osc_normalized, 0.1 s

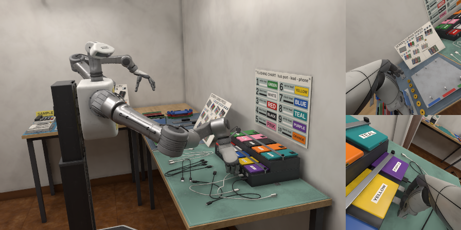R 633 -375 24, 14 28 -95, -5 -95 -29, 0, tips 19 44 123, 19 58 124, 7 49 67, -11 46 61. L 355 448 333, 0 0 -100, -100 0 0, 104, tips 9 10 133, 25 -112 135, 6 -113 135, -11 -113 131. Base. Camera 86 -1536 633, 22 95 -24, 97 -24 -5

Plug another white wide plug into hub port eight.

[0.005, 0.001, 0.001, 0.000, 0.000, 0.000, 0.99, 0.000, 0.000, 0.000, 0.000, 0.000, 0.000, 0.000, 0.000, 0.000, 0.000, 0.000, 0.000, 0.001, 0.002, -0.001, 0.000, 0.000, 0.000, -1.00, 0.000, 0.000, 0.000, 0.000, 0.000, 0.000, 0.000, 0.000, 0.000, 0.000, 0.000, 0.000, 0.000, 0.000, 0.000]
